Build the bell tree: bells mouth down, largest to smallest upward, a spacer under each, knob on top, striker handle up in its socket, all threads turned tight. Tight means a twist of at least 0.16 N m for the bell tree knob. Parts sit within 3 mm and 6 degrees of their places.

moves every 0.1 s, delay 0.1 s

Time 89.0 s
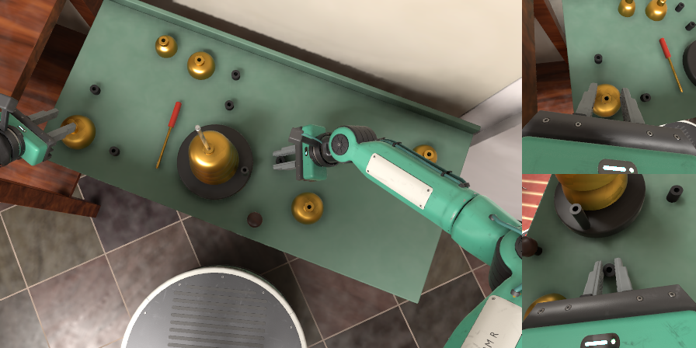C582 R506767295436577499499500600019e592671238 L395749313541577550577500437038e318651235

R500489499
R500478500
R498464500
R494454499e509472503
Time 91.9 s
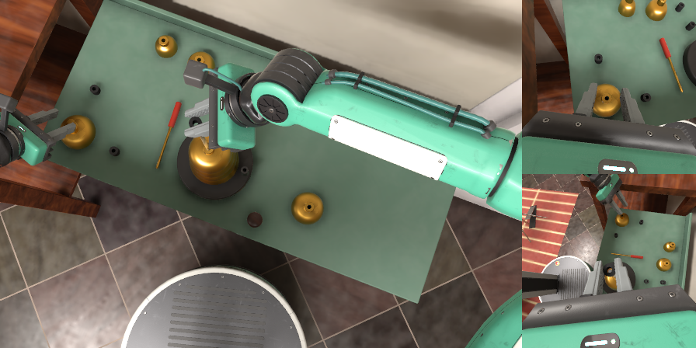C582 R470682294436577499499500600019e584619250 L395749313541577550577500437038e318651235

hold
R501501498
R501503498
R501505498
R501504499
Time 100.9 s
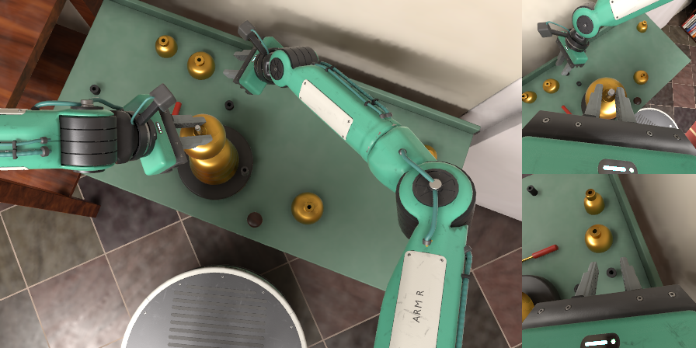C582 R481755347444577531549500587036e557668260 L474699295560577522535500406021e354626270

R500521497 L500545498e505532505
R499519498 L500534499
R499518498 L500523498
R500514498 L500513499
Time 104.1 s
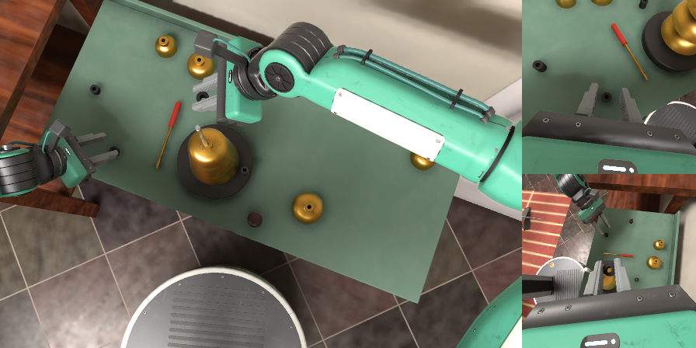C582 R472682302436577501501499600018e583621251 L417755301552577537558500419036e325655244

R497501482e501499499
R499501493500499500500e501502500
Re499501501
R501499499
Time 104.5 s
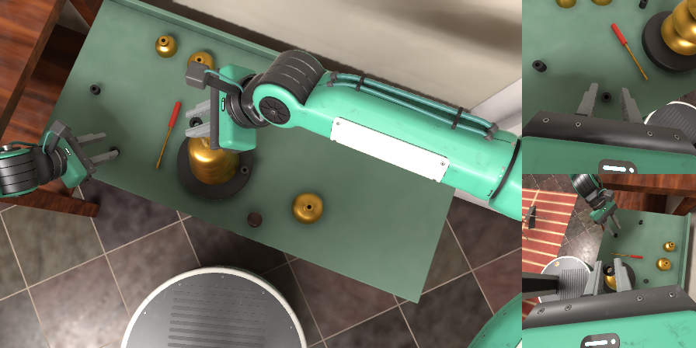C582 R470682294436577500499500600018e585619250 L417755301552577537558500419036e325655244

hold
hold
hold
R501500499
hold
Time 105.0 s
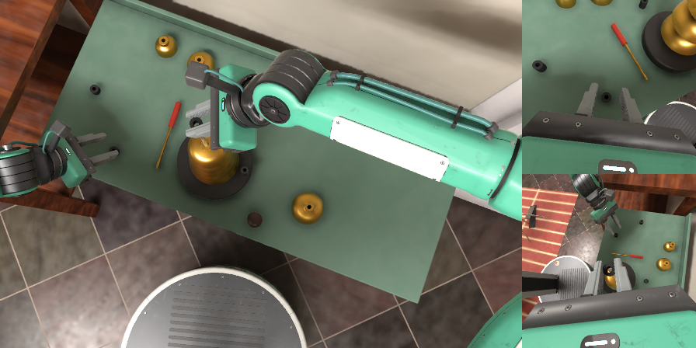C582 R470681294436577499499500600018e585619250 L417755301552577537558500419036e325655244

R501500499
hold
hold
R500501499
R499503499
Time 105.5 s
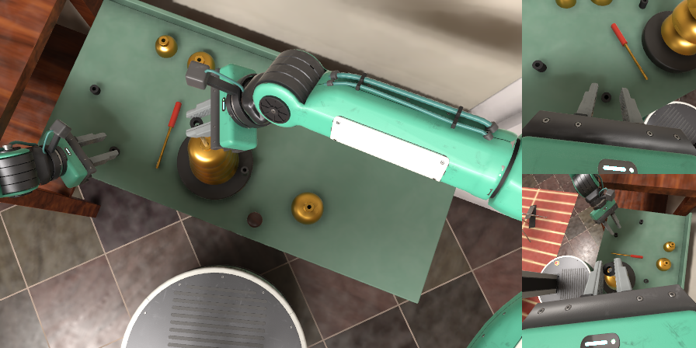C582 R470682294436577499499500600018e585619250 L417755301552577537558500419036e325655244

R500505498
R500505498
R501504499
R501504499
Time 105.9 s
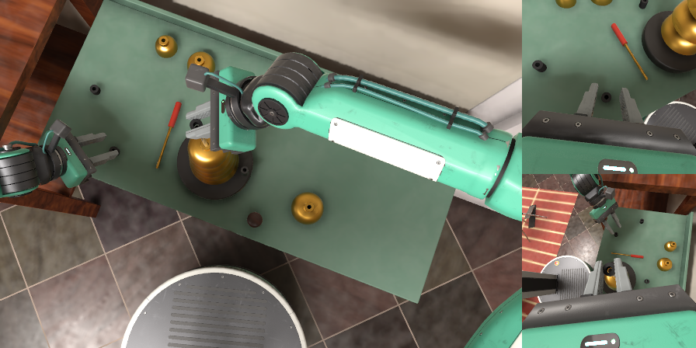C582 R470684294436577499499500600018e585620250 L417755301552577537558500419036e325655244

hold
hold
hold
R500508499
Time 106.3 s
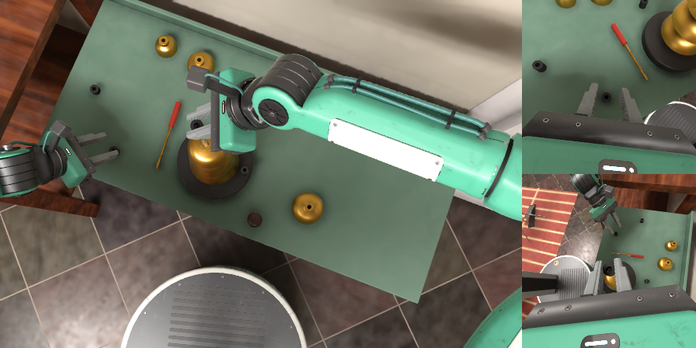C582 R470685294436577499499500600018e585621250 L417755301552577537558500419036e325655244

R500519499
R501532499e497517505
R501541498e494521507
R501546498e494527507
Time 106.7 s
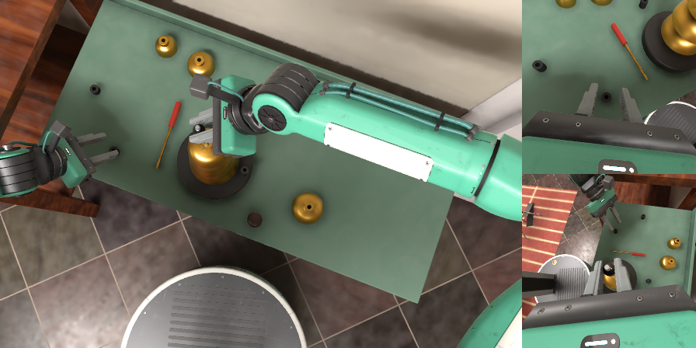C582 R470695294436577499499500600018e584625251 L417755301552577537558500419036e325655244

R501547498e494527506
R501541499e495525505
R501530499e495519504
R501519499e495514503
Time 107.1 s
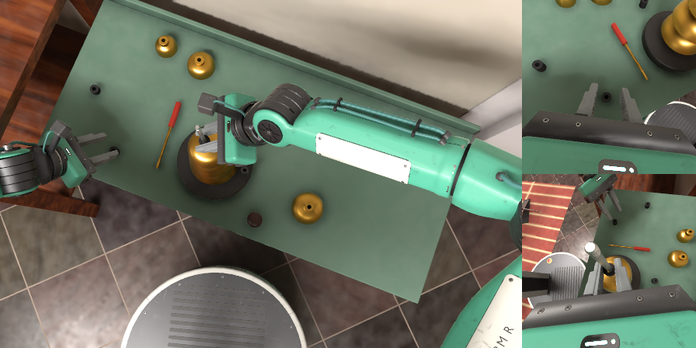C582 R470713294436577499498500600018e582635254 L417755301552577537558500419036e325656244

R501513498e497509502
R501505499
hold
hold
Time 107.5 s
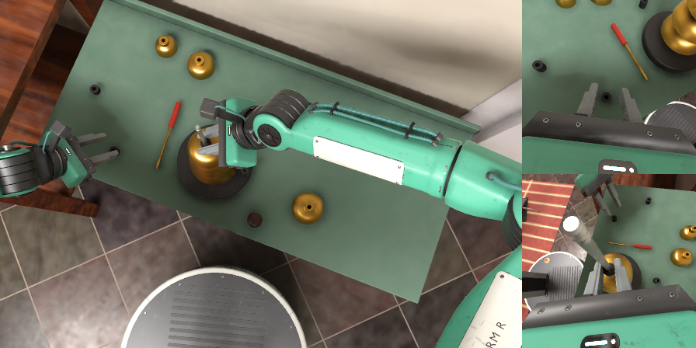C582 R470718294436577499499500600018e581638254 L417755301552577537558500419036e325656244

hold
R500500499500500500520
hold
hold
R501499499
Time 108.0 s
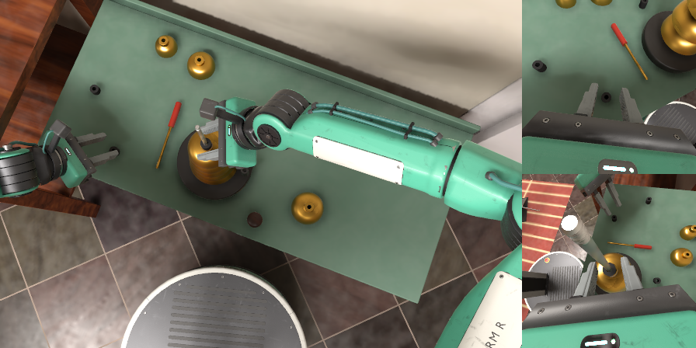C582 R470718294436577499498500600038e581639254 L417755301552577537558500419036e325656244

R506497498
R516494498
R527494497
R538498494e528502479
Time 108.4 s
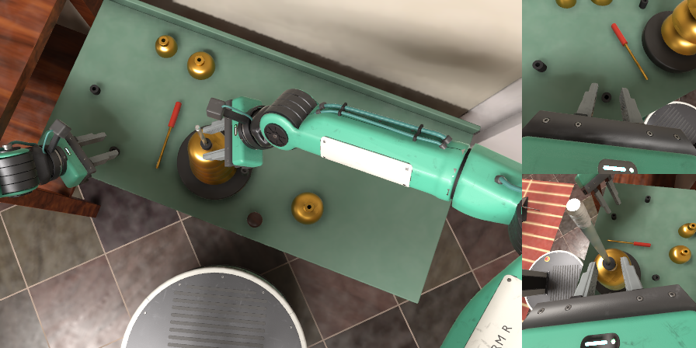C582 R474717294436577499499500600038e583638253 L417755301552577537558500419036e325656244

R543507489e529506476
R543519481e530512473
R540529476e527518473
R539533474e526517472
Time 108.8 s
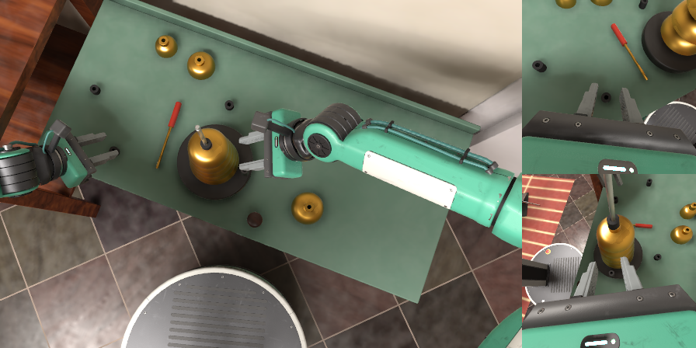C582 R491722288436577499499500600038e595640243 L417756301552577537558500419036e325655244

R538531475e523516472
R539532474e522518470
R538532475e520515471
R538532475
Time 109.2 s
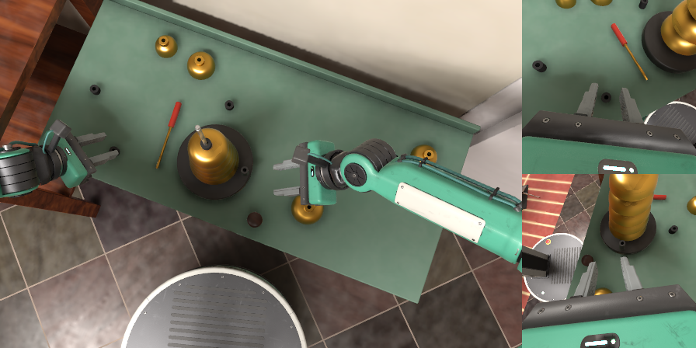C582 R507736278436577499499500600038e606647230 L417755301552577537558500419036e325655244

R534527478
R528522482
R517514488
R508506494
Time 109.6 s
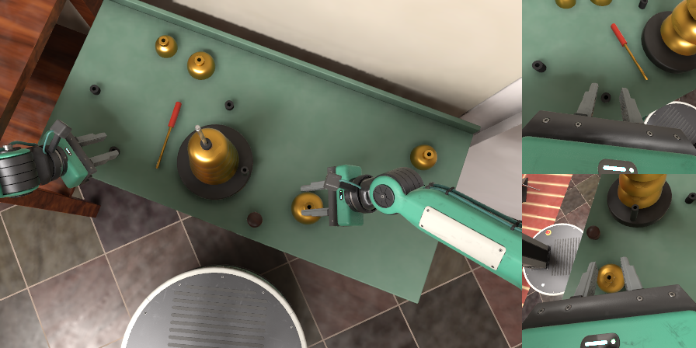C582 R520747270436577499499500600038e613653219 L417755301552577537558500419036e325655244

R501501498
hold
hold
hold
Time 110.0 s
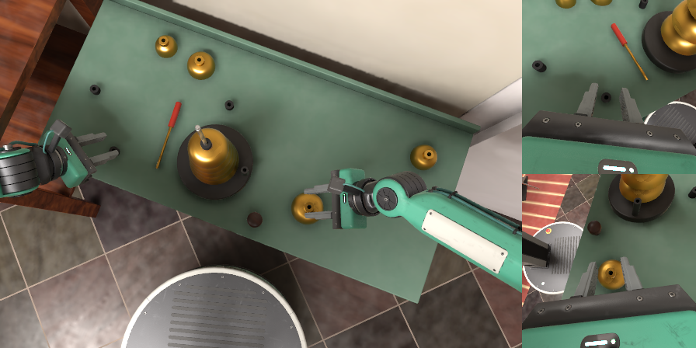C582 R521748269436577499499500600038e613654217 L417755301552577537558500419036e325655244

hold
R499499499
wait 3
R500508499
R500518498e495509506
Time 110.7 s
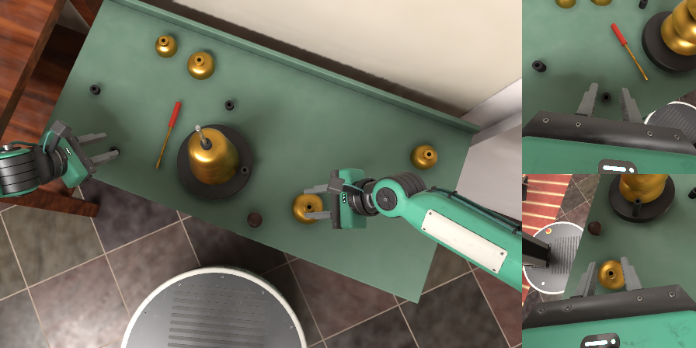C582 R521748269436577499499500600038e613654217 L417755301552577537558500419036e325655244

R500523498e494512506
R501521498e494512505
R501518498
R500515498
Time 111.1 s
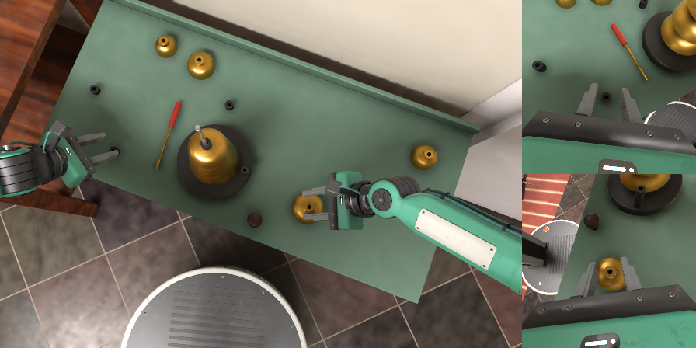C582 R521756269436577499499500600038e611658219 L417755301552577537558500419036e325655244

R500508499
R500502500
hold
hold
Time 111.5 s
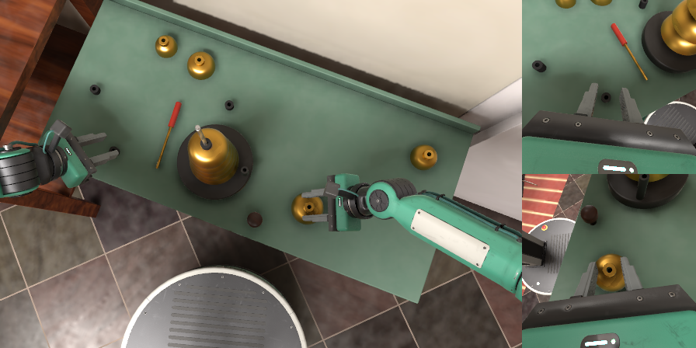C582 R521760269436577499499500600038e610661219 L417755301552577537558500419036e325655244

R500499499500500500462
hold
hold
hold
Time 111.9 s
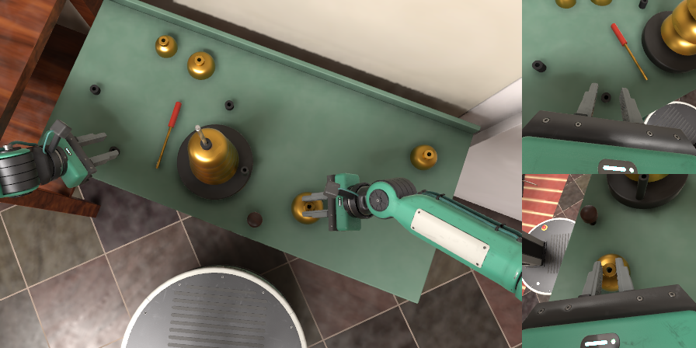C582 R521760269436577499498500600020e610661219 L417755301552577537558500419036e325655244

R500498499
R500489499
R499477500
R495463502e505479500
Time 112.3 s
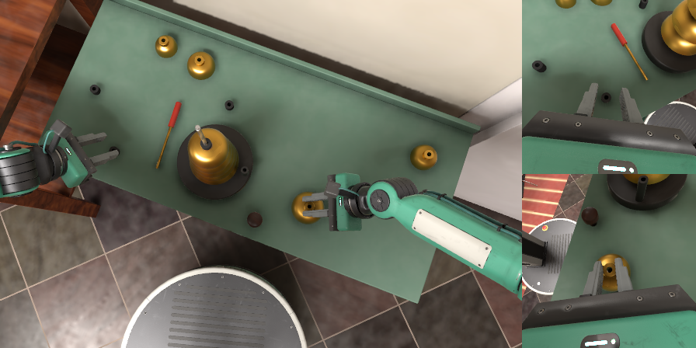C582 R521758269436577499499500600020e611660219 L417755301552577537558500419036e325655244

R491453503e504475502
R485447506e502473505
R481448508e499476508
R478447510e497477510
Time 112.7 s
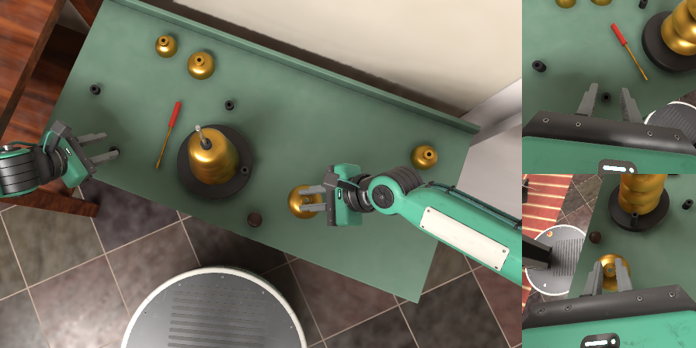C582 R517739271436577499499500600020e613650219 L417755301552577537558500419036e325655244

R478447510e495478511
R478448510e495478511
R478448510e493480513
R478447510e491479513
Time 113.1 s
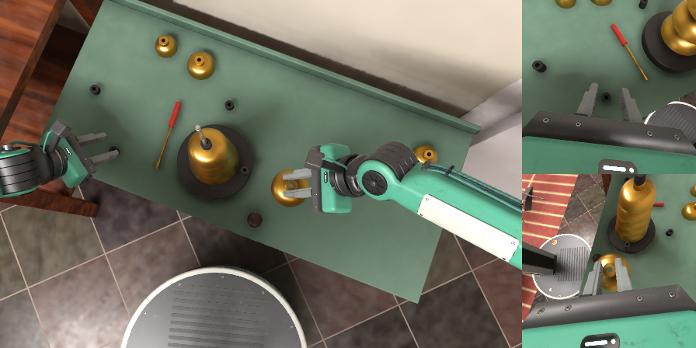C582 R507717276436577499499500600020e611640223 L417756301552577537558500419036e325655244

R478448510e492477512
R478448509e490477513
R478449509e489479513
R478448510e488477513
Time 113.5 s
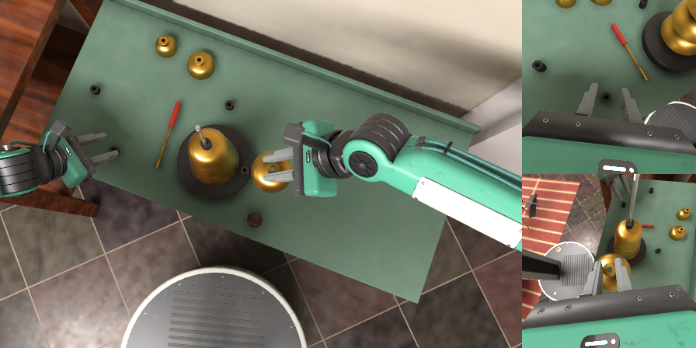C582 R498695280436577499499500600020e608630228 L417755301552577537558500419036e325655244

R477450511e485479515
R472457513e480481520
R465466515e473482526
R461480518e468487530
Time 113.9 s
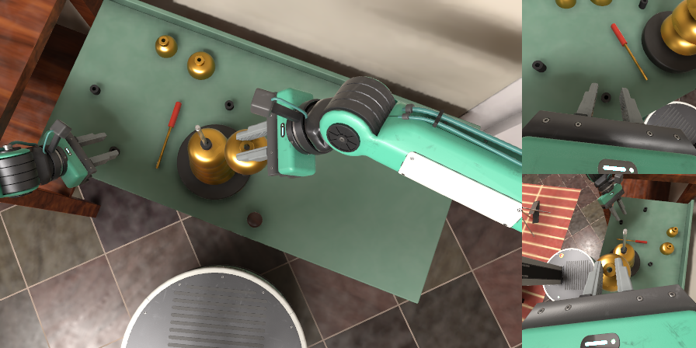C582 R487677285436577499498500600020e602620234 L417755301552577537558500419036e325655244

R460493519e466494531
R465500516e469499527
R474502512e476502520
R487501506e486501511
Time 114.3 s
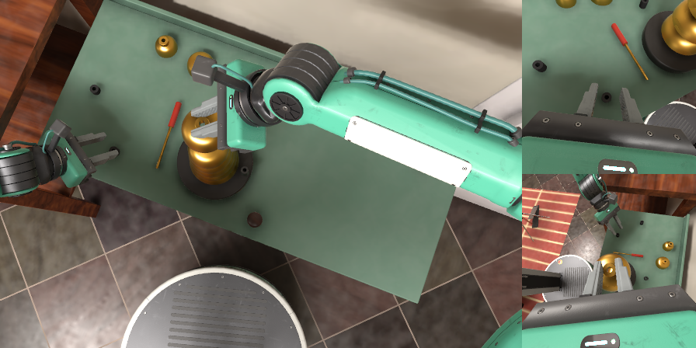C582 R472674293436577499498500600020e588616246 L417756301552577537558500419036e325655244

Re496503504
hold
R502499498
hold
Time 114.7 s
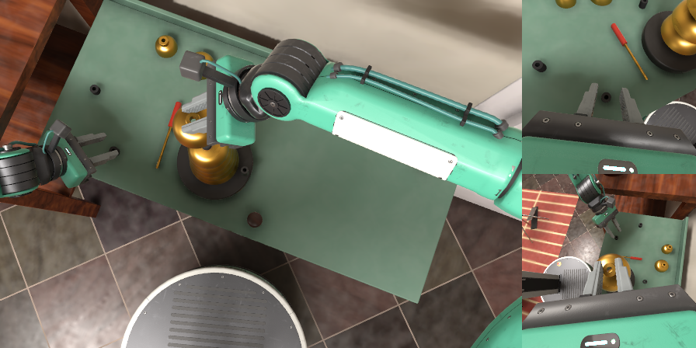C582 R470674294436577499499500600020e585617249 L417755301552577537558500419036e325655244

hold
hold
R502499498
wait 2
R501499499
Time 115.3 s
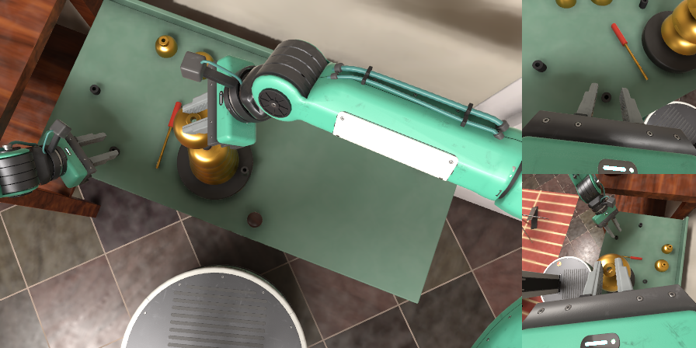C582 R470675294436577499499500600020e585617249 L417755301552577537558500419036e325655244

hold
R501502499
R500508499
R500513499
R501514499e498507503
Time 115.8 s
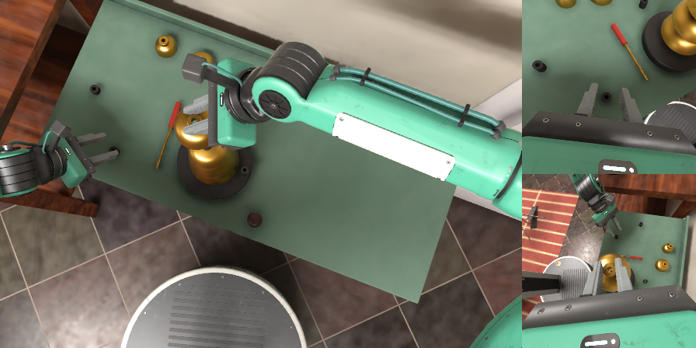C582 R470677294436577499498500600020e585618249 L417755301552577537558500419036e325655244

R501513499e498507503
R501510498e499506502
R501507498e499506502
R501505499e500504501
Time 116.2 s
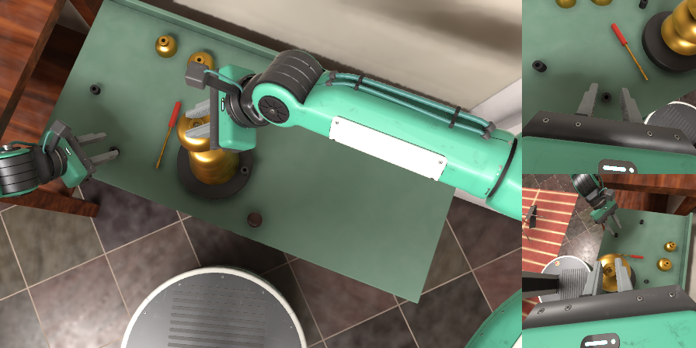C582 R470683294436577499499500600020e585620250 L417756301552577537558500419036e325655244

R501503499e498503502
hold
hold
hold
R501507499
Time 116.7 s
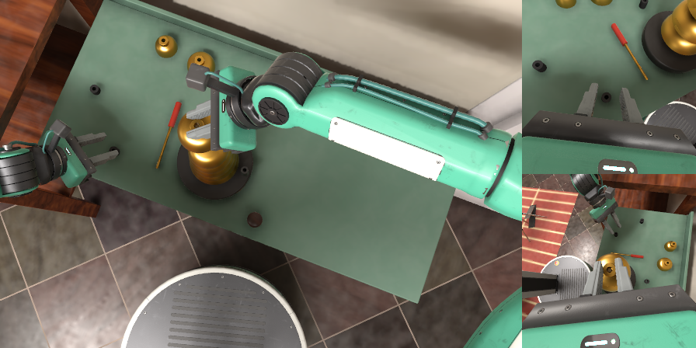C582 R470684294436577499499500600020e585621250 L417755301552577537558500419036e325655244

R501517499
R501528498
R501535498e495520506 L501501499
R501540498e495520506 L501508499
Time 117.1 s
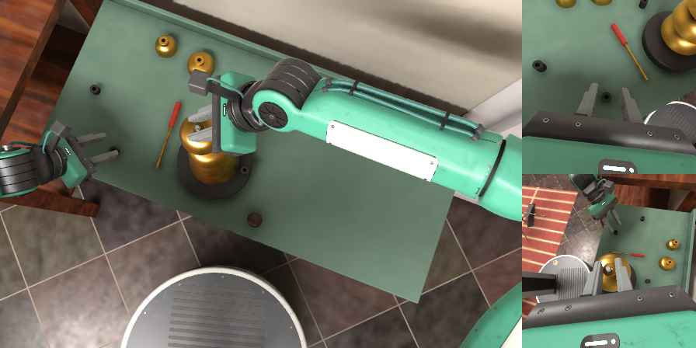C582 R470691294436577499498500600020e584625251 L417755301552577537558500419036e325655244

R500540499e494521506 L502517499
R501535499e495522505 L502522499
R501526499e495517504 L502522499
R501516499 L501517500
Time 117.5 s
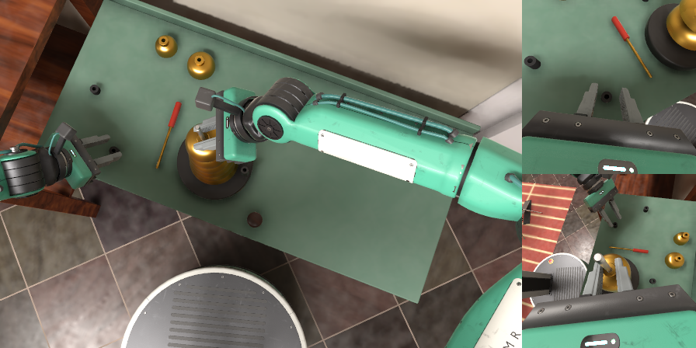C582 R470708294436577499498500600020e582633253 L417762301552577537558500419036e327660244

R501511498 L501515498
L501506499
L500502498
hold
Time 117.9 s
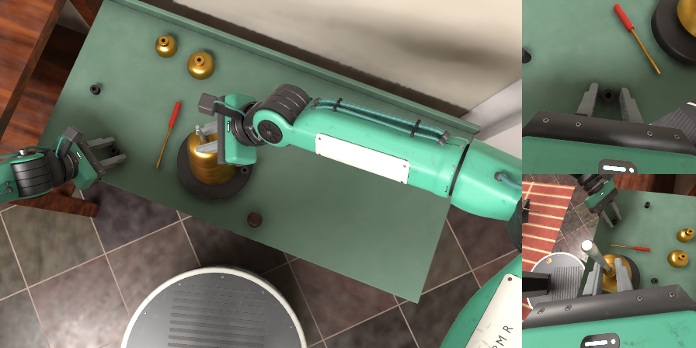C582 R470713294436577499498500600020e582636254 L418768301552577537558500419036e328665244

hold
R501501499500500500518 L501499499500500500464
hold
hold
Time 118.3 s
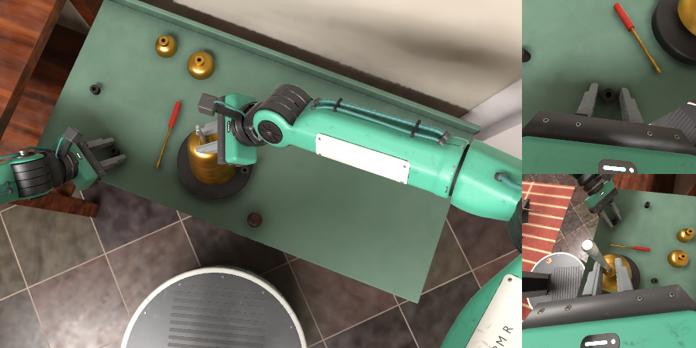C582 R470713294436577499498500600030e582636254 L418768301552577537558500419029e328665244

hold
R505497499 L500494499
R515494499 L500484499
R526495504500501500500 L503472499
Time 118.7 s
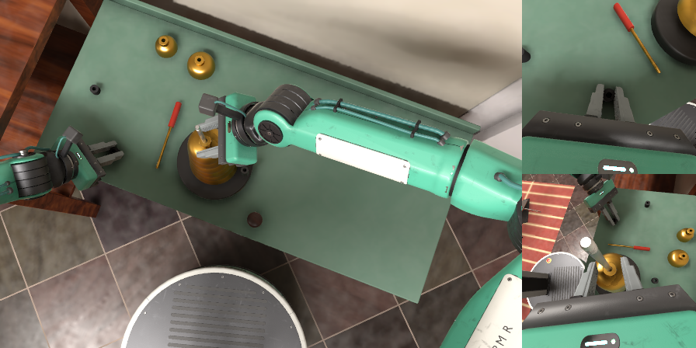C582 R470713294436577499498500600038e582636253 L418768301552577537558500419018e328665244

R532499514500502500500e517506488 L508461498
R527509527500505500500e505511496 L514454498500502500500
R513519540500509500500e490516507 L520451497500504500500
R500528547500512500500e477520516 L525452497500505500500
